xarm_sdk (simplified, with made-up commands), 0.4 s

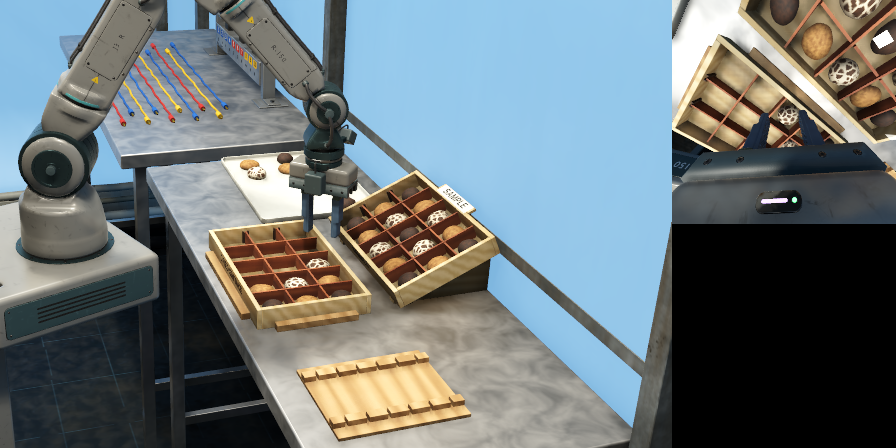R 425 -253 942, 1 -1 -100, 43 -90 1, 42. Base. Camera -678 -1529 1706, 61 68 -41, 76 -65 4
arm.set_servo_cartesian([425.1, -253.0, 941.8, 179.5, -0.1, 25.8])
arm.set_gripper_position(323)
base.move(0.0, 0.0, 0.0)

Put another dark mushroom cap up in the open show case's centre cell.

arm.set_servo_cartesian([502.1, -192.1, 953.9, 179.5, -0.1, 25.3])
